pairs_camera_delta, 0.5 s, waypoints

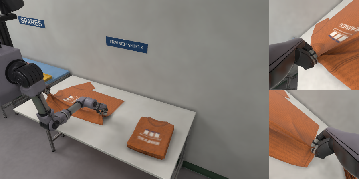R -276 200 1581, 2 81 58, 46 -52 72, 0, tips 14 44 121, 22 60 126, 5 59 125, -11 53 122, -30 54 109. L -825 40 1816, 1 81 59, -46 53 -72, 0, tips 16 -44 122, 21 -58 124, 5 -59 125, -11 -54 121, -30 -55 109. Base. Camera 1900, 2 -85 -53

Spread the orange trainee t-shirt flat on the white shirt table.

R: position x=+13 y=-52 z=-6 rotation rx=+2.8 ry=+0.4 rz=-1.1 grip=-1 thumb thumb_x=+4 thumb_y=+21 thumb_z=-10 index index_x=-1 index_y=-18 index_z=-7 middle middle_x=+0 middle_y=-8 middle_z=-4 ring ring_x=+0 ring_y=+1 ring_z=+0 little little_x=+0 little_y=+0 little_z=+0 | L: position x=+11 y=-53 z=-6 rotation rx=+2.4 ry=+0.8 rz=-1.1 thumb thumb_x=+3 thumb_y=-22 thumb_z=-11 index index_x=-1 index_y=+15 index_z=-6 middle middle_x=+0 middle_y=+7 middle_z=-3 ring ring_x=+0 ring_y=+0 ring_z=+0 little little_x=+0 little_y=+0 little_z=+0
